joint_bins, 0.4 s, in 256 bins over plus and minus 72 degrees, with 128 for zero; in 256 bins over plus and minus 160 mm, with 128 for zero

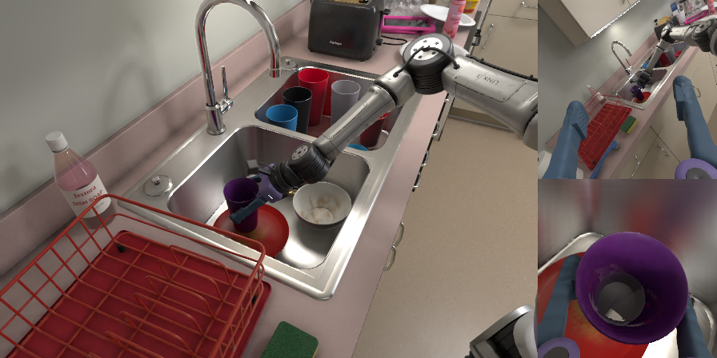R joints 73 92 -104 93 -157 28 86, 472 -690 96, 67 -42 -62, -53 -85 0, 100. L joints 69 32 -18 107 -57 73 -35, 391 102 578, -11 -99 -10, -94 14 -31, 100. Torso joints 205. Camera 652 -119 732, -30 -66 -69, -89 45 -4

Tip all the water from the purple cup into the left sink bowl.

128 128 128 128 128 128 128 159 128 128 128 128 128 128 128 255 128
